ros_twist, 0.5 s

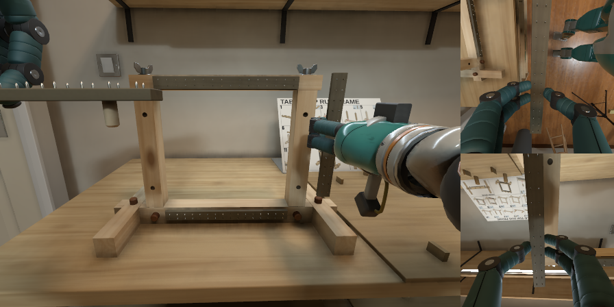R 529 -169 216, 100 -3 1, 3 100 0, 17, tips 0 -17 145, 12 17 146, -12 17 146. L 329 167 275, 0 0 -100, -100 0 0, 17, tips 0 18 145, 12 -17 146, -12 -16 147. Base. Head 0 15. Camera 200 1 266, 96 0 -26, 0 -100 0

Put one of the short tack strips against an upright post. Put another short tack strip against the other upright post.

right_twist: {linear: {x: 0.000, y: 0.000, z: 0.000}, angular: {x: 0.00, y: 0.00, z: 0.00}}
right_gripper: {position: 0.002}
right_thumb: {thumb_x: 0.000, thumb_y: 0.000, thumb_z: 0.000}
right_index: {index_x: 0.000, index_y: 0.000, index_z: 0.000}
right_middle: {middle_x: 0.000, middle_y: 0.000, middle_z: 0.000}
left_twist: {linear: {x: 0.000, y: 0.000, z: 0.000}, angular: {x: 0.00, y: 0.00, z: 0.00}}
left_gripper: {position: 0.002}
left_thumb: {thumb_x: 0.000, thumb_y: 0.000, thumb_z: 0.000}
left_index: {index_x: 0.000, index_y: 0.000, index_z: 0.000}
left_middle: {middle_x: 0.000, middle_y: 0.000, middle_z: 0.000}
cmd_vel: {linear: {x: -0.011, y: 0.014}, angular: {z: 0.022}}
head: {pan: 0.00, tilt: 0.00}
